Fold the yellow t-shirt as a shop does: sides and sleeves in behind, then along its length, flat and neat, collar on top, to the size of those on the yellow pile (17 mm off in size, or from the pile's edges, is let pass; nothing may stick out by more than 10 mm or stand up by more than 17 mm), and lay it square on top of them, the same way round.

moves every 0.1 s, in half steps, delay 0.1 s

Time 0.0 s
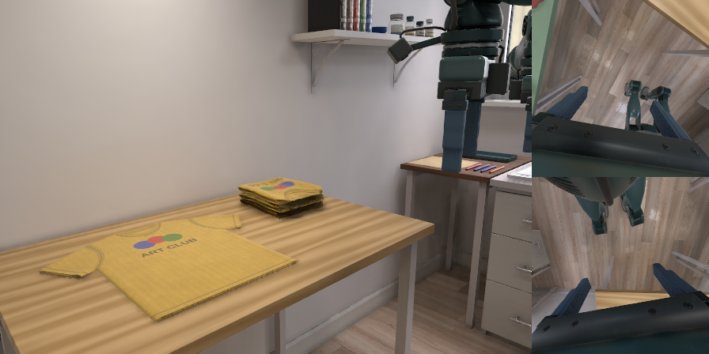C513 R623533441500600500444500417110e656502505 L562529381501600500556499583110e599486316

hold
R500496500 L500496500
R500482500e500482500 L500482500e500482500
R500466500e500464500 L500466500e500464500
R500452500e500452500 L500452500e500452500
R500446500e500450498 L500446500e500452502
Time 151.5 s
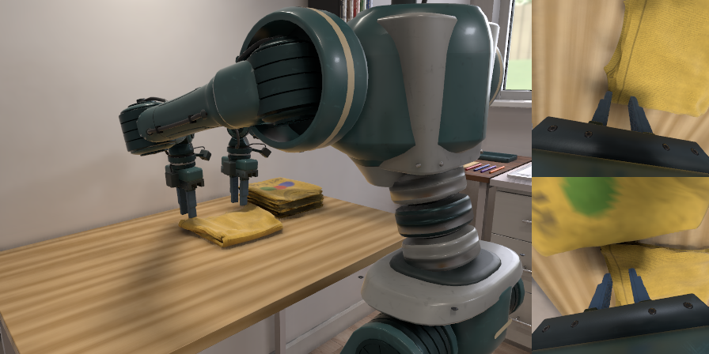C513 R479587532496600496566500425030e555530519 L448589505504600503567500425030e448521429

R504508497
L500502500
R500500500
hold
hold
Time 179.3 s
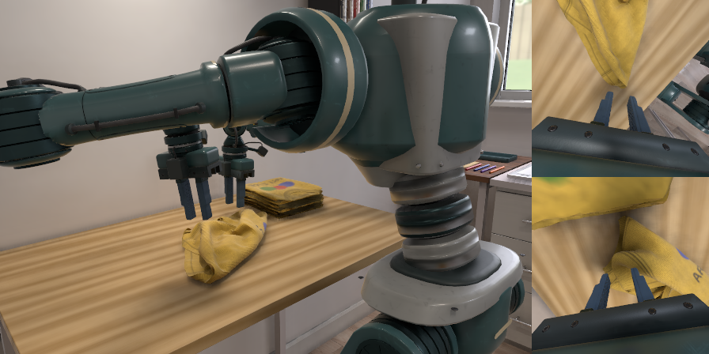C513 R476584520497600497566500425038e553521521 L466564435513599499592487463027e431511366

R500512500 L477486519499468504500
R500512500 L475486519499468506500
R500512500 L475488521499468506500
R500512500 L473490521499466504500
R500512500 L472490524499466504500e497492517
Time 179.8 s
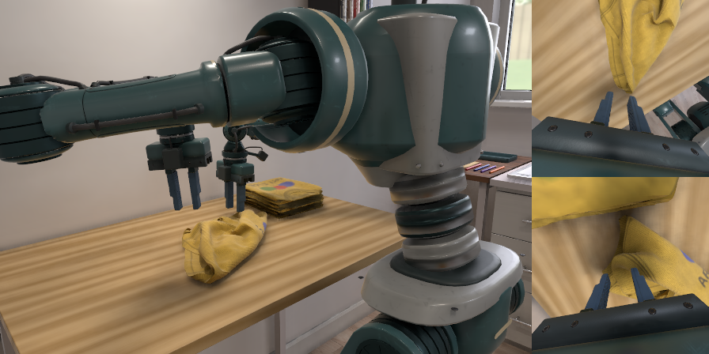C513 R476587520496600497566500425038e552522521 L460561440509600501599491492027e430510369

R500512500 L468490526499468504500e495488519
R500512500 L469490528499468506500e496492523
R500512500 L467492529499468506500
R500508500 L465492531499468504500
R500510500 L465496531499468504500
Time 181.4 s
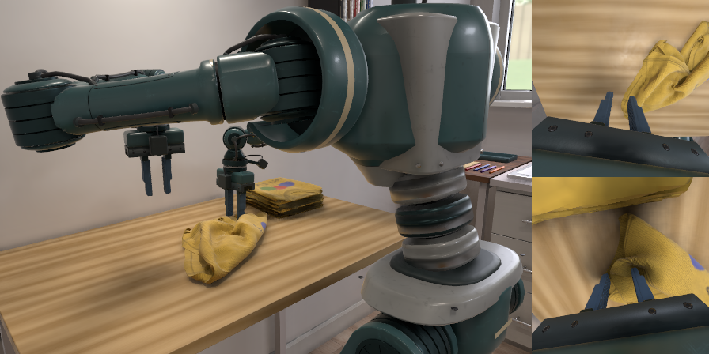C513 R476593520497600497566500425035e552525519 L443558454500600500590500544027e429509381

R500502500500500500497
hold
R500500500500500500497
hold
R500500500500500500497
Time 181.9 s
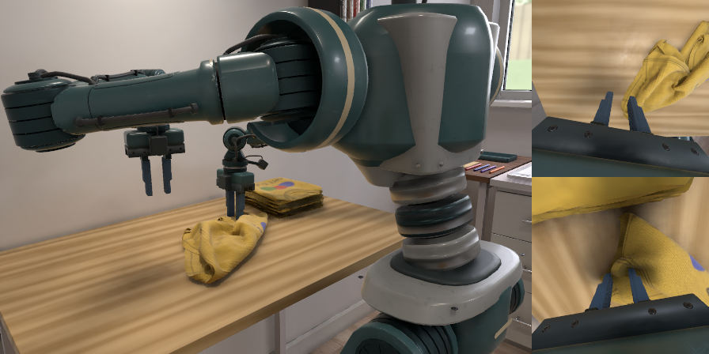C513 R476593520497600497566500425029e552525519 L443558454500600500590500544027e429509381

hold
R500500500500500500497
hold
R500500500500500500497
hold
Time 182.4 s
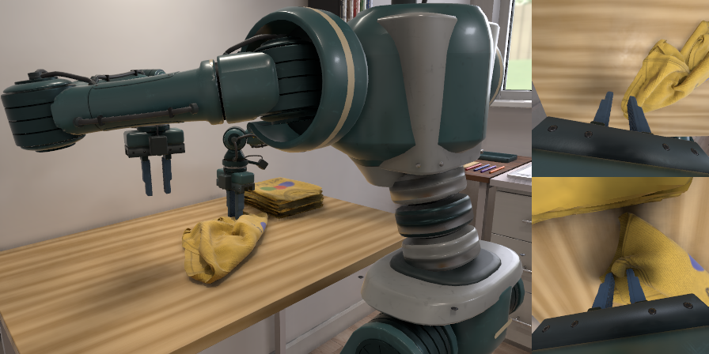C513 R476593520497600497566500425020e552525519 L443558454500600500590500544027e429509381

R500500502500500502497
hold
R500502500500500500497
hold
R500500500500500500497
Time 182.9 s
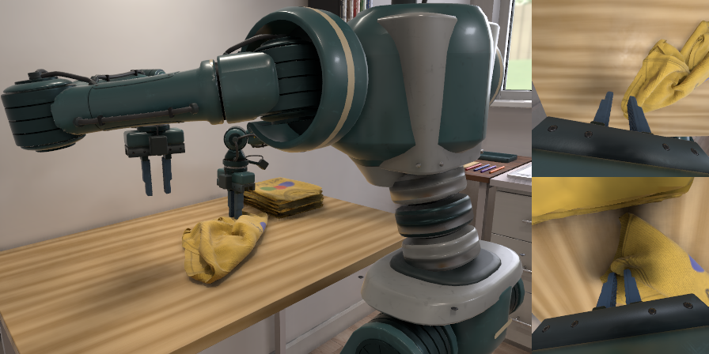C513 R476593520496600497567500425014e552525519 L443558454500600500590500544027e429509381

hold
R500500500500500500497
hold
R498500500500500500497
L500500502500498500500
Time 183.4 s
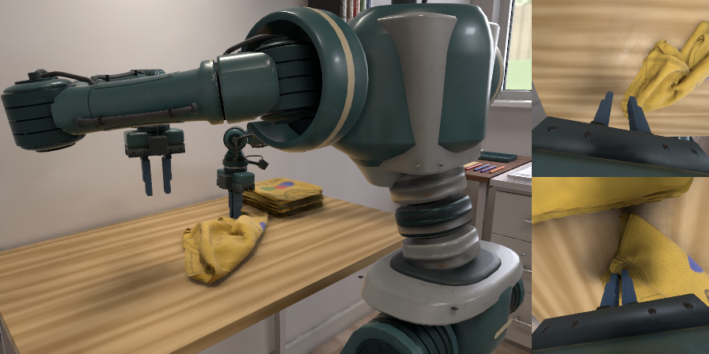C513 R476593520496600497567500425003e552525519 L443558454500600500590500544027e429509381

R500496500500498500500 L497500507500494500500
R502492500500496500500 L494500509500488500500
R502486502500492500500 L492500514500482500500
R502482502500490500500 L491500516500476500500
R504480501500488500500 L488502521500470500500
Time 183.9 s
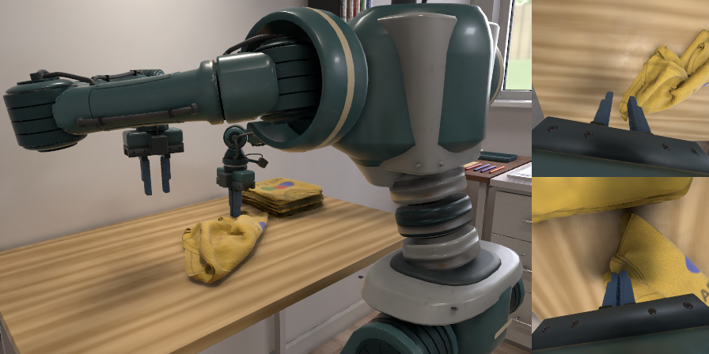C513 R476591520496600496570500428002e553524520 L442558457500600500585500553027e429509383

R504478501500486500500 L486502523500466500500
R504474501500484500500 L486504523500464500500
R507474503500484500500 L486502523500462502500
R509474502500484500500 L488502523500462502500
R509474504500482500500 L490502522500464500500e502498520
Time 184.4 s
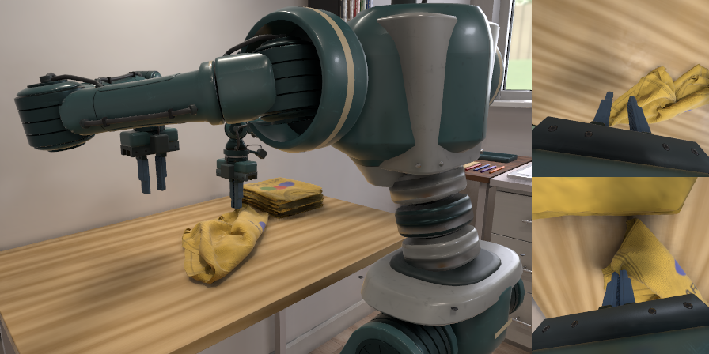C513 R478584521497600496578500438002e554520522 L438559462500600500564500577027e429510389

R507474505500480500500 L490504520500464500500e501496518
R509476504500474500500 L490504520502464500500
R511476504502468500500 L491504520502468500500
R511476504502464500500 L493504520500470500500
R513476506502462498500 L493504518500468500500
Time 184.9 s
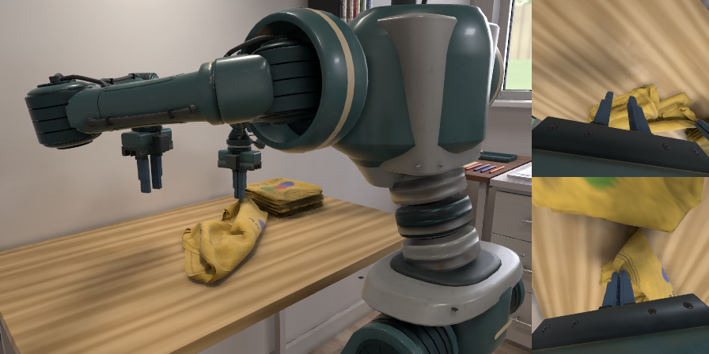C513 R480578522497600496591501458002e557517525 L436560468500600500537500593027e430510394

R515478505502460498500 L495504517500468500500
R516476507504460499500 L493506518502470502500
R518476507504462499500 L495506517500470502500
R518476507502462500500 L497506517500470500500
R520478509502462500500 L497506517500470500500
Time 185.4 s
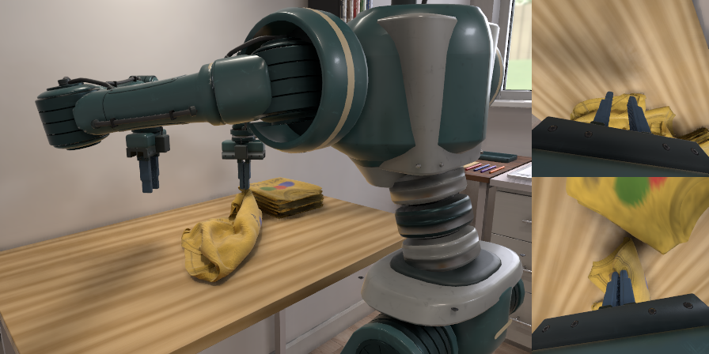C513 R484571523500600498600500491002e560513527 L434561472500600499509501600027e431511398

R518478509502462500500 L497506515502470500500
R518482509502466500500 L498506513502472500500
R516486507502472500500 L500506510500478500500
R513488506500478500500 L499504508500482500500
R511490504500484500500 L499502506500486500500
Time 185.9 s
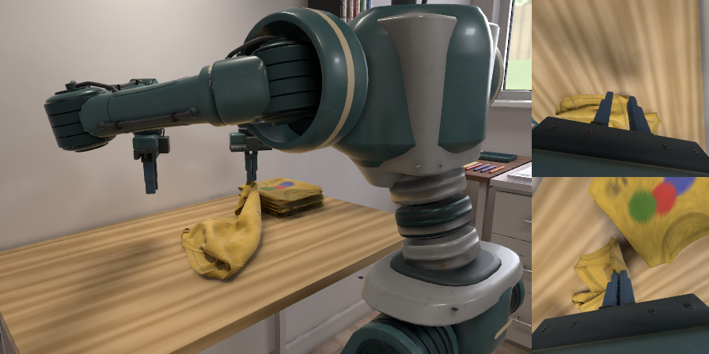C513 R489567525500600500598500521002e564511529 L434563476500600499485501599027e432513401

R506492501500488500500 L499502504500492502500
hold
R500500502 L500500500500500500500
hold
hold
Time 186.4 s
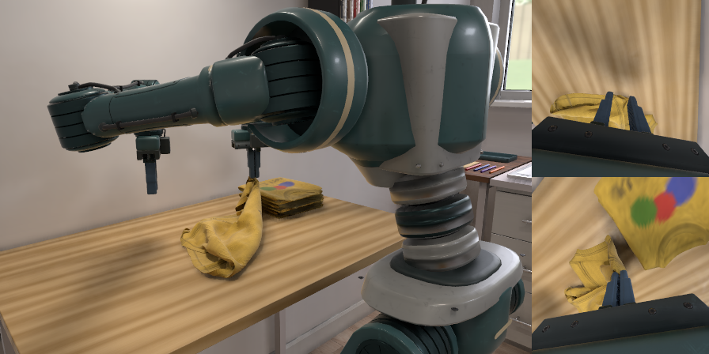C513 R490565526500600500596500528002e565510530 L434563476500600499480501598027e432513402

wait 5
L502500502
R504500501 L505502507e501494504
R507502503502502500500 L511506514502500498500
R513502504502504500500 L517510523502498498500
R515504505500504500500 L524514530
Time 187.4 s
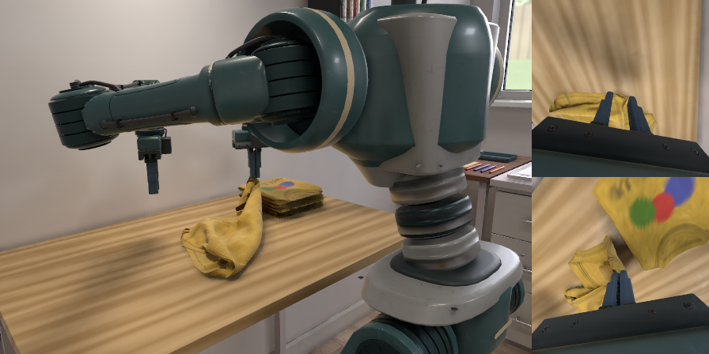C513 R491566526500600500596500527002e566510530 L435564478501600500480500598027e433513404

R520504507500506500500 L527516538502498498500
R522504508500506500500 L530516543501500496500
R522504508500506500500 L530518543501500496500
R522506508500506500500 L532518543501498496500
R522506508500506498500 L532518543501498496500
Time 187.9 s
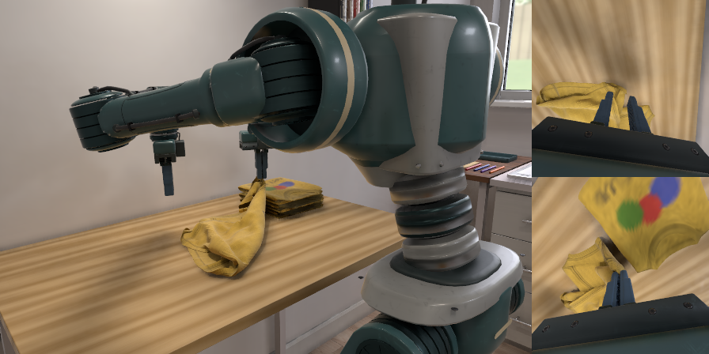C513 R496567528500600501598500522002e572511532 L443568488504600501479500598027e437515414

R521504506500506498500 L532516543501498496500
R522504508500506500500 L530518543
R522506508500506500500 L530518543502498498500
R522506508500508500500 L532518543501498496500e527504538
R520504507500506500500 L530516541503500495500e525500538
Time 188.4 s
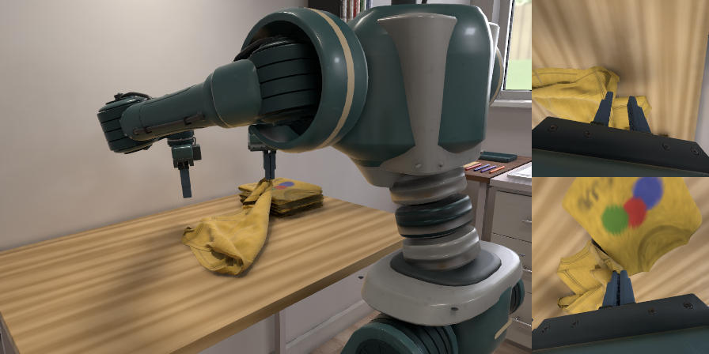C513 R502568530500600500599500516002e577511533 L451573500507600501477500597027e444518425

R520504507500506500500 L528516540501500496500
R518504507500506500500 L527514536
R513502506 L522510529502498498500
R509502504500502500500 L514508520
R504500501 L506504509
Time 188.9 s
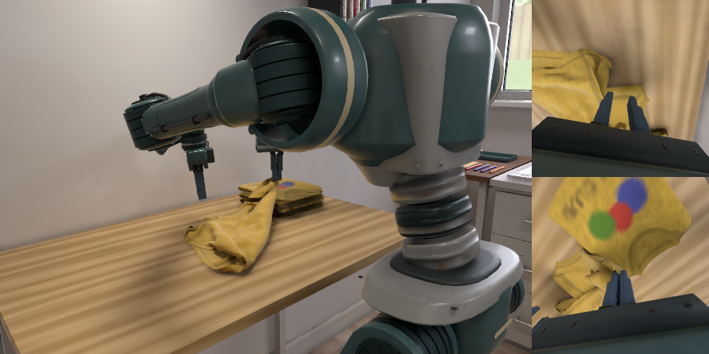C513 R506569532500600500599500512002e581512534 L457576509510599502476500597027e450518433

hold
hold
hold
hold
L505502505500500500496
L508506513500502500500
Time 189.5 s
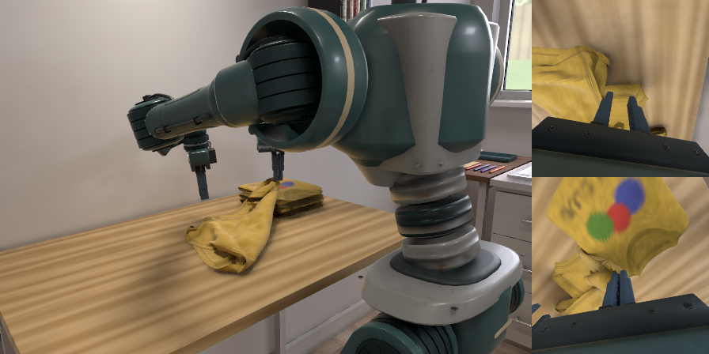C513 R506569532500600500599500511002e581512534 L458577510510599503476500597024e451518433

L516510519
L519512525500502502500
L519516527498502502500
L520518529498502502500
L519522527500502502500
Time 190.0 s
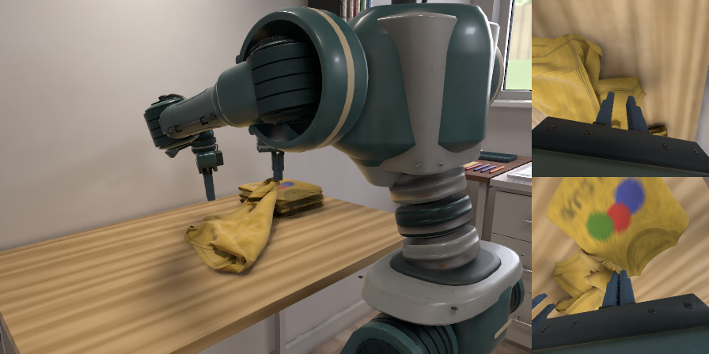C513 R506569532500600500599500511002e581512534 L463580516509600502478500598023e458519440

L517522523500502502500
L514524520500504502500
L512524518501502504500
L509528515
L508530513500500502500
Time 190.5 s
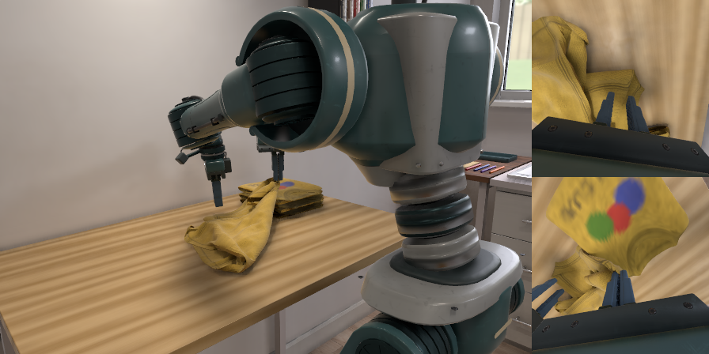C513 R506569532500600500599500511002e581512534 L466587521507600502480500598023e467521446

L506532511
L506530509498500502500
L503524506
L503516504
L498510502
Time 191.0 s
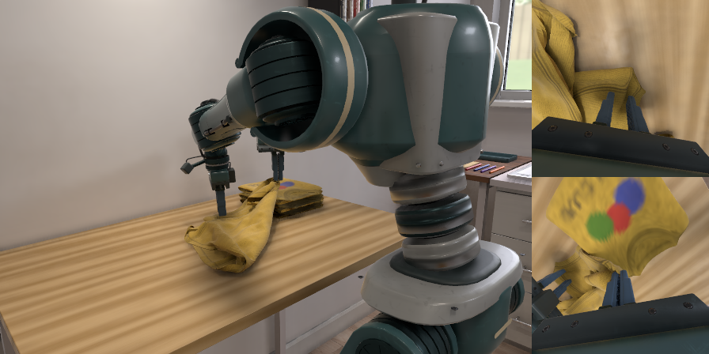C513 R506569532500600500599500511002e581512534 L467594523506600501480500598023e475522450

L500504502
hold
hold
hold
L500502500
L500506502
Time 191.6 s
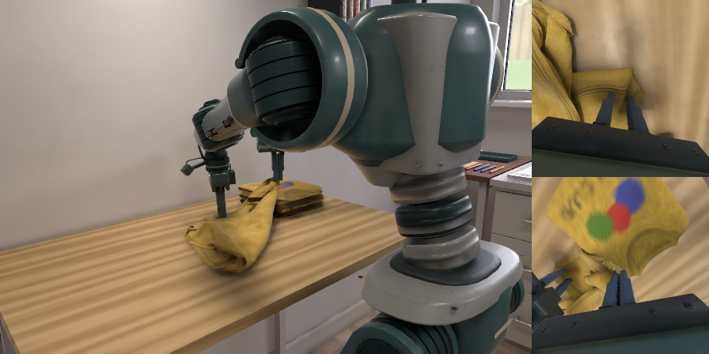C513 R506569532500600500599500511002e581512534 L467594523506600501480500598023e476522450

L500508502
L500506500
L500504500
L500504500
L502506500
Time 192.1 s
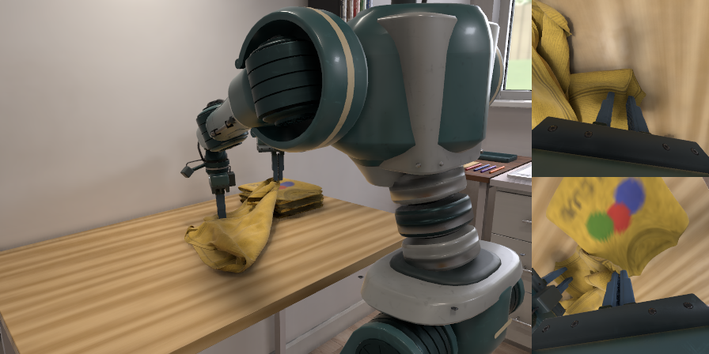C513 R506569532500600500599500511002e581512534 L467596523506600501480500598023e478522451

L500506500
L500506500
hold
L500506500
hold
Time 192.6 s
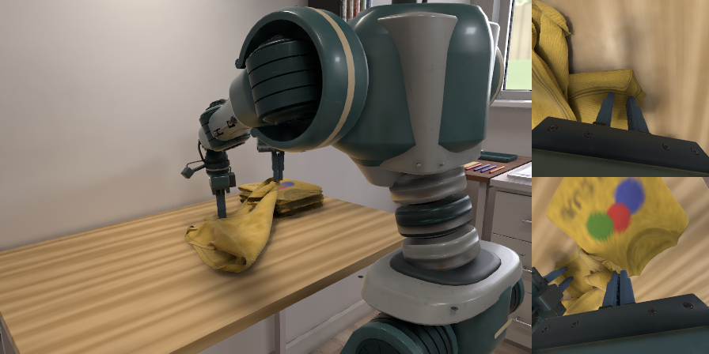C513 R506569532500600500599500511002e581512534 L467596523506600501480500598023e479522451

hold
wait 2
L500504500500500500497
L500504500500500500496
L500506500500500500508
L500506502502500500497
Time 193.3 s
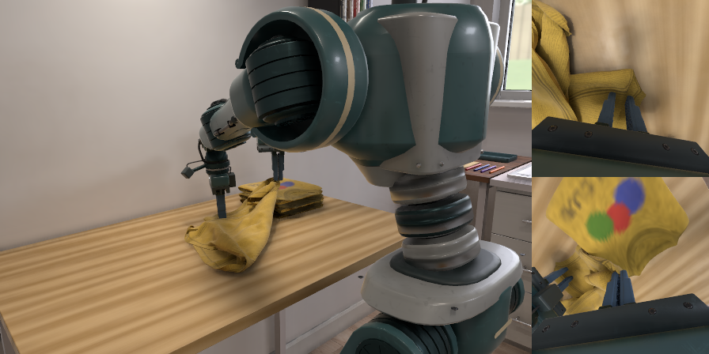C513 R506569532500600500599500511002e581512534 L467596523506600501480500598020e480522452

L500504500
hold
L500506500500500500500
L500506500500500500508
L500506500500500500508
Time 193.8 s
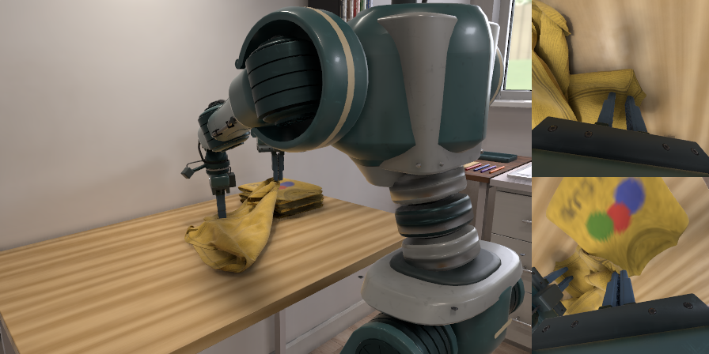C513 R506569532500600500599500511002e581512534 L468596523505600501480500598018e479522451

hold
L500504500500500500497
hold
L500504500500500500497
hold
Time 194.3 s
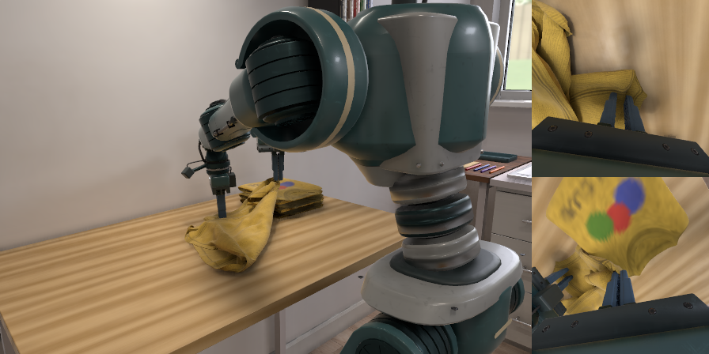C513 R506569532500600500599500511002e581512534 L468596523505600501480500598012e479522451

L498506500500500500497
hold
L500504500502500500497
hold
L498506500
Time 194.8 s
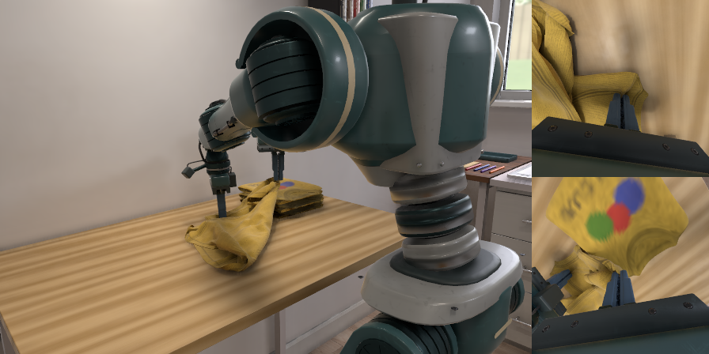C513 R506569532500600500599500511002e581512534 L468596523506600501480500598003e478523451

hold
hold
hold
hold
L498504500
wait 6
L500506500
hold
hold
L498504500
hold
hold
L500506500
hold
hold
hold
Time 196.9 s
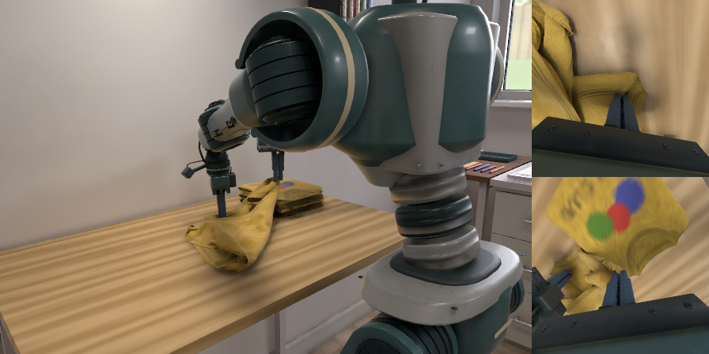C513 R506569532500600500599500511002e581512534 L468596523505600501481500598003e478523451

L495498497500504500497
L495492493500508500500
L492484489500514502500
L492476487498520502505
L490472488498522502500
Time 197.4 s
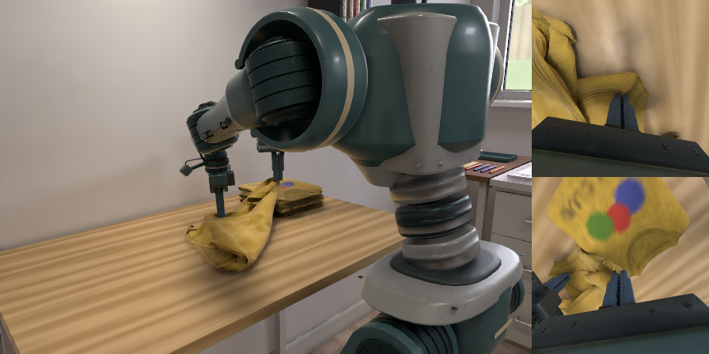C513 R506569532500600500599500511002e581512534 L466593521505600501490500600003e471523448

L490472488498520500500
L489472486500520500500
L491472485500520502500
L492476489500516502500
L495484493498512500500
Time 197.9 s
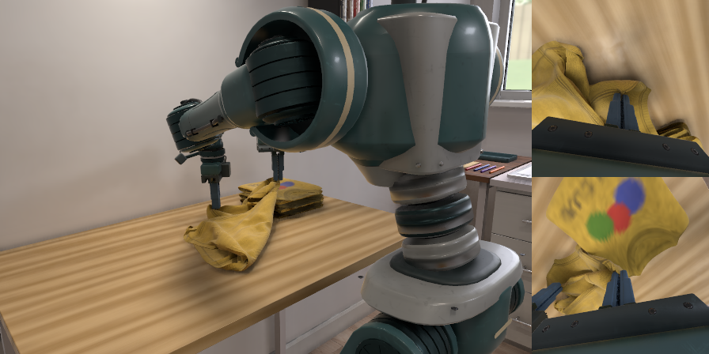C513 R506569532500600500599500511002e581512534 L464586518503600500508500600003e464521444

L497492496498508500500
hold
hold
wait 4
R500498500500496500500 L497496496500504500500
R500496500500490500500 L495492495500510500500
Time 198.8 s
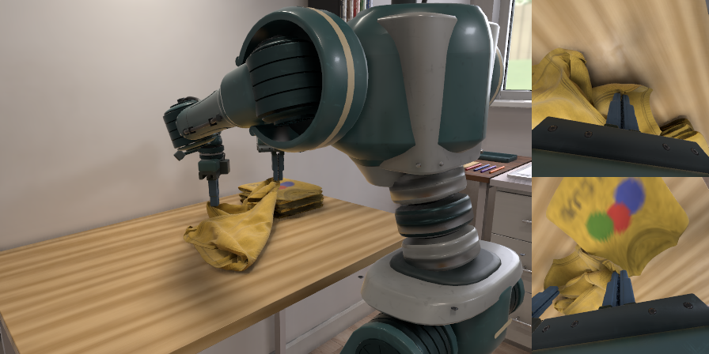C513 R506569532500600500599500512002e581512534 L464585518503600499511500599003e463521443

R500490498500482500500 L490486492500518500500
R497486496500476500500 L490482488500526500500
R497482496500472500500 L487478484502530500500
R495482495500468500500 L485476483500534500500
R495480493500466500500 L484474481500534500500
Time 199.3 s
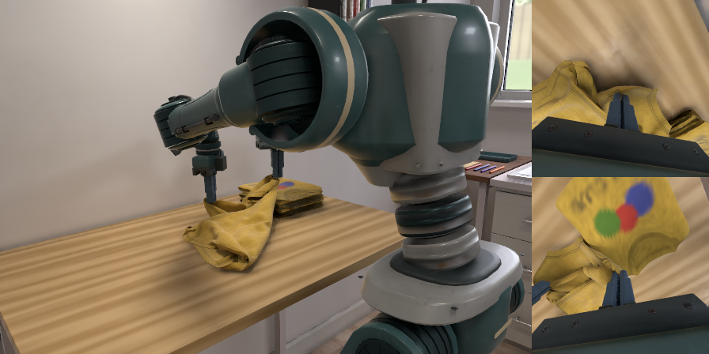C513 R506566531500600500595500531002e581510534 L461581515503600500531499595003e458519440

R495480493500466500500 L488472480500534502500
R497478492500466500500 L485472476500534502500e469482477
R496478491500466500500 L485470476500536500500
R494478491500466500500 L485470476500536500500
R494476491500466498500 L487470476500536500500
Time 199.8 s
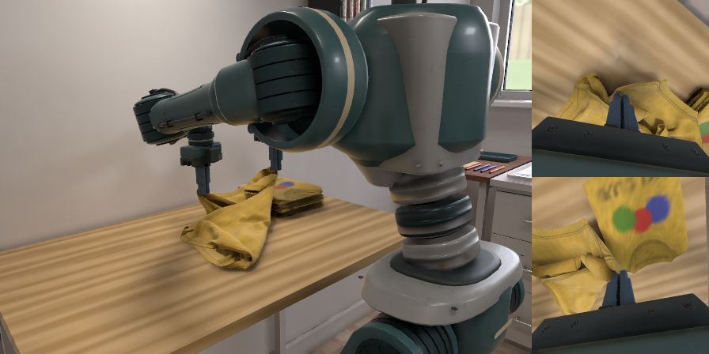C513 R505560529500600500581500558002e579507534 L457573509502600500559499580002e450515434

R494476491500468498500 L487468474500534502500
R494476491500468500500 L487468474500534502500
R496476489500466500500 L487468474500534500500
R496474489500466500500 L487468472498534500500
R494472489500466500500 L487466472500534502500
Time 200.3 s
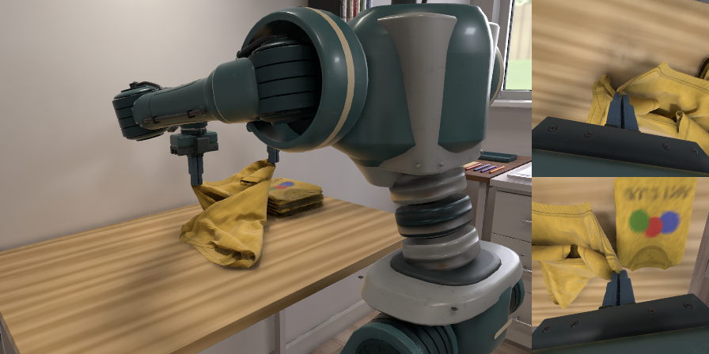C513 R503554527500600500560499580002e577504534 L454565502501600500581499558002e444512427

R492472489500466502500 L487466472501536504500
R494472487503468504500 L486466470503536504500
R494472487505468503500 L486466470503534506500e477480466
R493472485507468503500 L486464468503534506500e477476464
R493470483507468505500 L488462468503534506500
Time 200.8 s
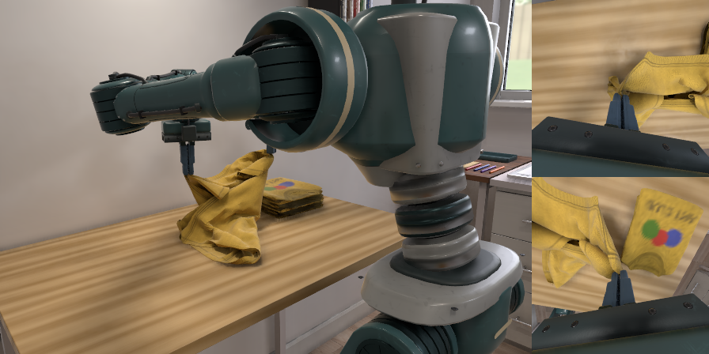C513 R501547523498600503534498594002e576501533 L450556495497600503595502530002e438507418

R495470483507468505500 L490462465505534505500
R495468483507468505500 L490460465505534505500
R492468479505466505500 L491462461503536508500
R492466479505466505500 L491460461503536508500
R492466477507468503500e493476497 L491458461505534505500
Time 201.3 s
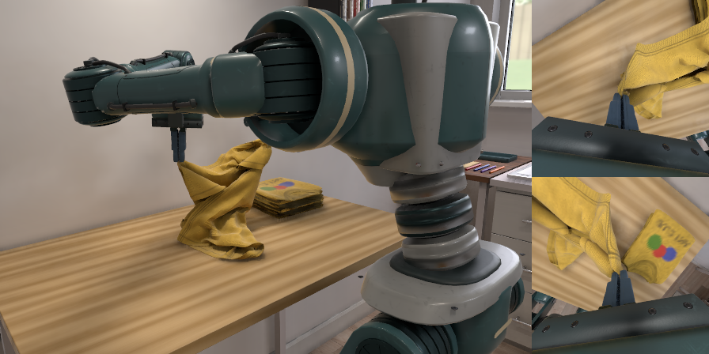C513 R499538519492599507505493600002e576497533 L447546485493599509600507498002e433503407

R494466477507468503500 L492458459505534505500
R491466475507468505500 L492458457505534505500
R493464475505468505500 L492458457503534506500
R491462475505468505500 L492456457503534506500
R493464475505468505500 L494456454503536508500
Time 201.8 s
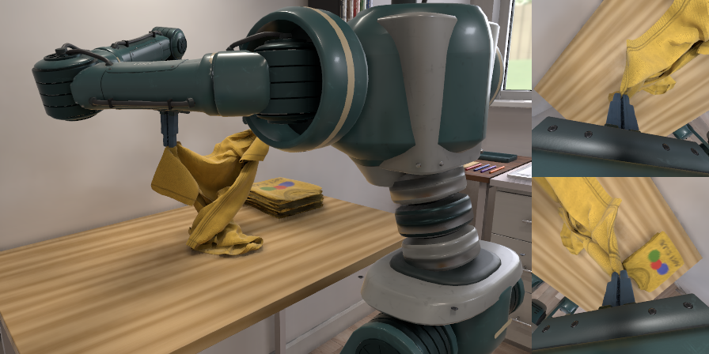C513 R498529512485598509477487596002e574492532 L445534474492598516594512469002e430500395

R493464473507468505500 L493454452505536507500
R493462471507466505500 L495454452505534505500
R490460469507466503500 L493454452505534505500
R491460471505468503500 L495454452503534506500
R491464473505472505500 L496456454503532506500e501486451
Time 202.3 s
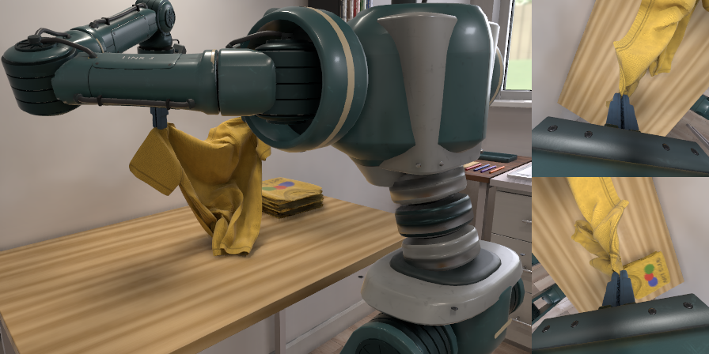C513 R495519505479597510450480584002e571487531 L443522462493597524579520442002e429497381

R494468477505474505500 L497462460503528506500e504482455
R494474481505480503500 L496470468503520504500e504488465
R495482487502486502500 L498480478500514502500e502496477
L498488488500508500500e500500490
R500498498
